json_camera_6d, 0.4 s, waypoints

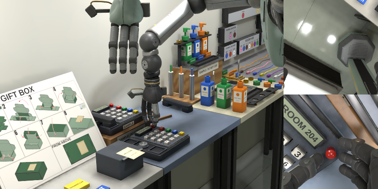R 44 103 1852, 3 95 31, -29 -29 91, 22, tips 0 -20 145, 23 19 147, 0 19 146, -23 19 146. L -30 -86 1130, 4 95 31, 16 -32 94, 126, tips 0 76 145, 23 -74 147, 0 -74 147, -23 -74 147. Base. Camera 743, -3 -95 -31
{"right": {"position": [0.044, 0.103, 1.852], "rotation": [-0.956, 0.118, -0.269, -0.293, -0.289, 0.912], "gripper": 0.022, "thumb": [0.000, -0.020, 0.145], "index": [0.023, 0.019, 0.147], "middle": [0.000, 0.019, 0.146], "ring": [-0.023, 0.019, 0.146]}, "left": {"position": [-0.030, -0.086, 1.130], "rotation": [-0.986, -0.017, 0.165, 0.162, -0.315, 0.935], "gripper": 0.126, "thumb": [0.000, 0.076, 0.145], "index": [0.023, -0.074, 0.147], "middle": [0.000, -0.074, 0.147], "ring": [-0.023, -0.074, 0.147]}, "base": [0.000, 0.000, 0.000]}

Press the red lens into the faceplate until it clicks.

{"right": {"position": [0.045, 0.112, 1.855], "rotation": [-0.956, 0.118, -0.270, -0.293, -0.288, 0.912], "gripper": 0.014, "thumb": [0.000, -0.015, 0.145], "index": [0.023, 0.014, 0.147], "middle": [0.000, 0.014, 0.146], "ring": [-0.023, 0.014, 0.146]}, "left": {"position": [-0.030, -0.085, 1.130], "rotation": [-0.986, -0.018, 0.165, 0.162, -0.314, 0.935], "gripper": 0.126, "thumb": [0.000, 0.076, 0.145], "index": [0.023, -0.074, 0.147], "middle": [0.000, -0.074, 0.147], "ring": [-0.023, -0.074, 0.147]}, "base": [0.000, 0.000, 0.000]}
